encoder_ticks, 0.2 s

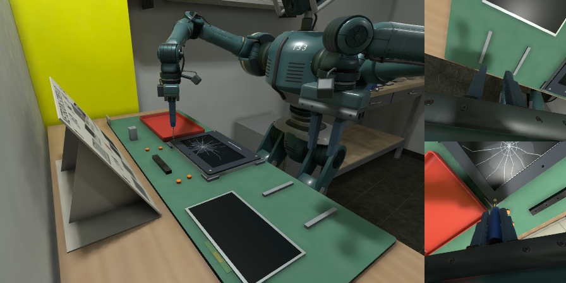R joints 114 21 -122 84 -64 71 75, 515 -110 117, 0 0 -100, 39 92 0, 17. L joints 131 74 -121 108 -77 95 -139, 398 379 181, 0 0 -100, 15 -99 0, 30. Torso joints 385. Base. Camera 834 639 392, -49 -77 -41, -84 53 2
3346,2292,662,3005,1317,2861,2906,17,3534,2886,674,3281,1170,3127,463,30,385,0,0,2048

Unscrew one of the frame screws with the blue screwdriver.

3364,2281,632,3004,1345,2843,3182,0,3534,2886,674,3282,1170,3127,463,30,385,0,0,2048
